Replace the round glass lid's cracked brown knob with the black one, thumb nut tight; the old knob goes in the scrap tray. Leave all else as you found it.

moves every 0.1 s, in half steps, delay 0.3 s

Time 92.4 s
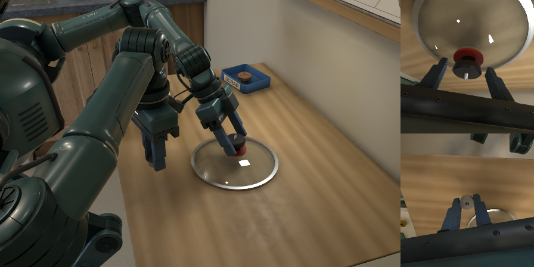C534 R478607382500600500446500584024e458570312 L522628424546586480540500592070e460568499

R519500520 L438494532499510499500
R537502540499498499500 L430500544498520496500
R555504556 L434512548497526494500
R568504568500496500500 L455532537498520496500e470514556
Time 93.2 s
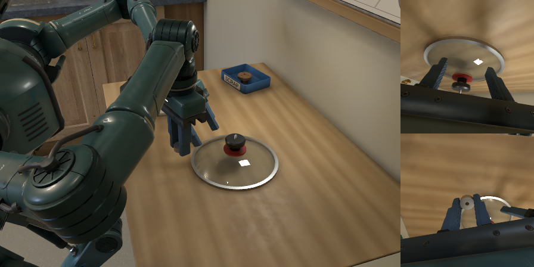C534 R491608395499600499444500583024e466570324 L503631435546584470555499583070e450568518

R577506576500496497500 L500518500
R572508572 L500512500
R563512564501498499500
R549514545
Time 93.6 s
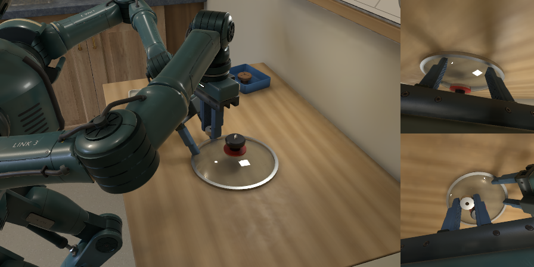C534 R507609411500600499442500582024e474569343 L503637435546584469556500583070e450571519

R529512527
R515506511
hold
R503500500
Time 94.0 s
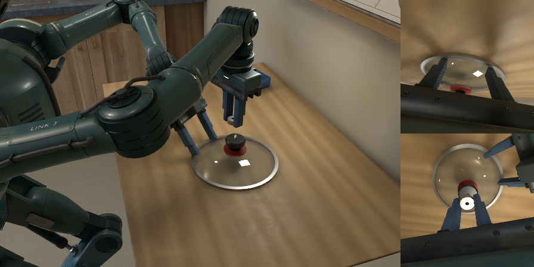C534 R518611423500600500441500581024e477571361 L502637435545583469556501583070e450572519

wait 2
R501506501
R501510501
R503514500
R503512500
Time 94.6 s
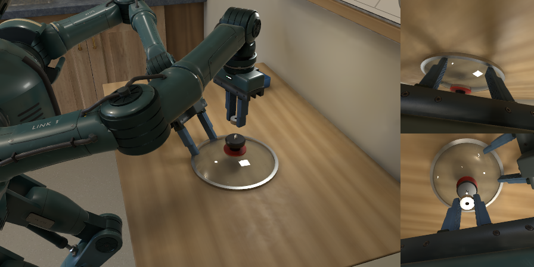C534 R519612424501600500441501581024e477571364 L502637435545583469556501583070e450572519

R503512500
R503512500
R501514499
R501514499
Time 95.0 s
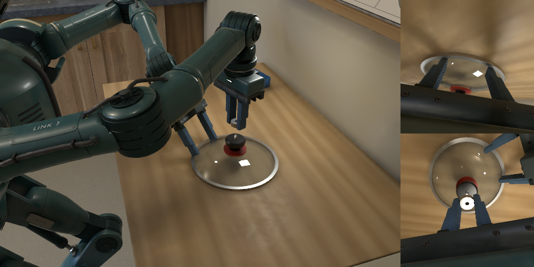C534 R520614424501600500441501581024e477572363 L502637435545583469556501583070e450572519

R503512500
R503512500
R501512501
R500514500
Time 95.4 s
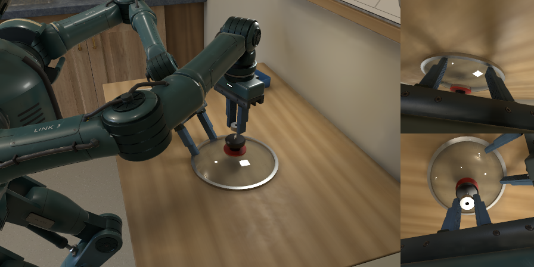C534 R520617424501600500441500581024e477573363 L502637435545583469556501583070e450572519

R501514499
R501512499
R501512501
R501510501
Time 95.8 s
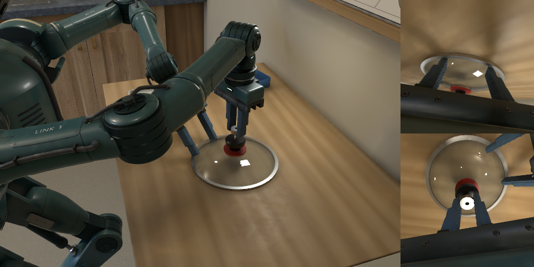C534 R520619424501600500441501581024e477575363 L502637435545583469556501583070e450572519

hold
hold
hold
R501504501500508500500e499494499
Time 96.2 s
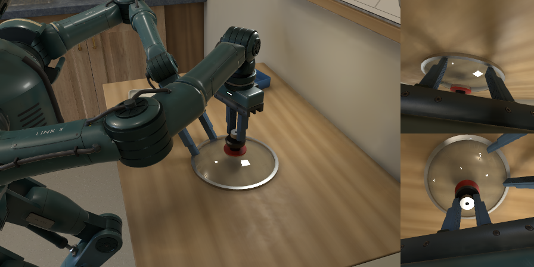C534 R520621424501600500441500581024e478576362 L502637435545583469556501583070e450572519

R501504501500546500500e497492497
R501506501500588500500
R501506501501612501500
R501506501501618501500
R501506501501618501500
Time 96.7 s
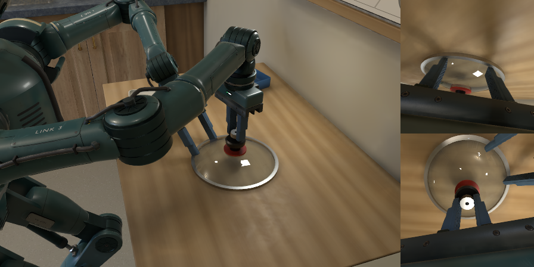C534 R520621424501600500452501588024e477575362 L502637435546583469556500583070e450572519

R501506501501616499500
R501506501501618499500
R501506501503616500500
R501504501501618501500
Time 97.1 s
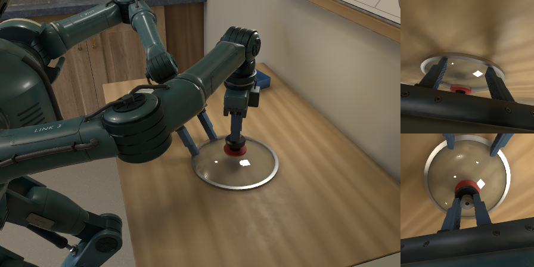C534 R520621424500600500530500595024e477574363 L502637435546583469556500583070e450572519

R501504501501616501500
R503504503503616500500e497488500
R503504503503618500500
R503504503501618499500
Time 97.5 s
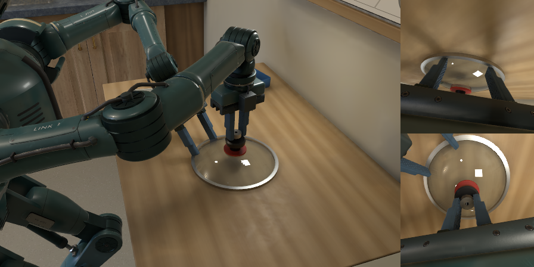C534 R520621424501600499591500541023e477573363 L502637435546583469556500583070e450572519

R503504503500616500500
R503504503501618501500
R503504503503618500500
R503504503501618499500
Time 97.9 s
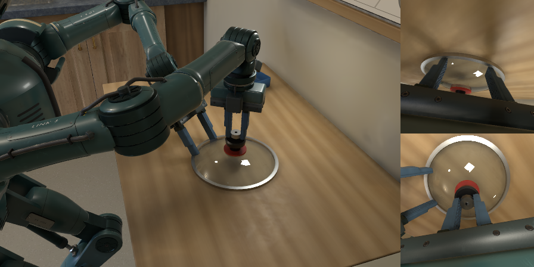C534 R520621424500600500592499460023e476571363 L502637435546583469556500583070e450572519

R500504500500616500500
R500504500501616501504
R500504503501618501500
R500504503501618501500e496484504
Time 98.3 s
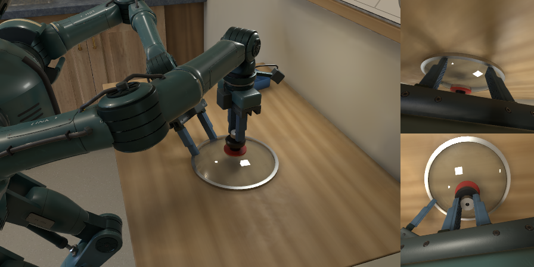C534 R520621424501600500532500405022e476569363 L502637435546583469556500583070e450572519

R500504503501618501500
R500504503503618500500
R500504503503614500500
R502504504503616500500
